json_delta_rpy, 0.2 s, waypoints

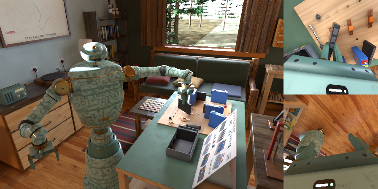R 374 -429 50, -9 0 -100, 0 -100 0, 110. L 409 532 166, 0 0 -100, 4 100 0, 14. Base. Camera 1326 -372 802, -79 46 -41, 51 86 -2

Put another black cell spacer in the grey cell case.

{"right": {"position": {"x": 0.0, "y": -0.3, "z": 0.1}, "rotation": {"roll": 0.1, "pitch": 0.0, "yaw": 0.0}}, "left": {"position": {"x": 51.9, "y": -32.7, "z": 7.8}, "rotation": {"roll": 0.3, "pitch": -0.1, "yaw": 12.4}, "grip": 0.00}}
